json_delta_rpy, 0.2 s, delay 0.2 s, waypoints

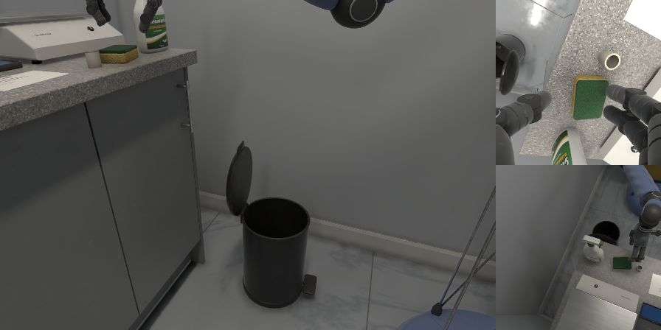R 994 -67 1010, 26 -9 -96, 92 31 22, 69, tips 0 -47 177, 15 45 178, -15 45 178. Camera 463 592 1060, 29 -83 -48, -94 -33 0

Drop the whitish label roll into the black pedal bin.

{"arm": {"position": {"x": 37.0, "y": 58.4, "z": 16.3}, "rotation": {"roll": 2.4, "pitch": 2.5, "yaw": -7.9}, "thumb": {"thumb_x": 0.0, "thumb_y": 0.4, "thumb_z": 0.2}, "index": {"index_x": 0.0, "index_y": 0.4, "index_z": 0.0}, "middle": {"middle_x": 0.0, "middle_y": 0.8, "middle_z": 0.0}}}
